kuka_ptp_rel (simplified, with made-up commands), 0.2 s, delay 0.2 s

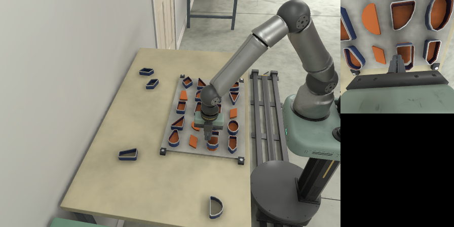R joints -27 30 3 106 -2 43 121, 475 244 55, 0 0 -100, -100 -1 0, 1. Torso joints 507. Base. Camera 441 1004 915, 17 -70 -69, -98 -19 -5

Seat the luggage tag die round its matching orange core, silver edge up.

PTP_REL {A1 -0.07, A2 0.57, A3 -0.07, A4 0.10, A5 -0.01, A6 -0.66, A7 0.02}
GRIP(0.3)
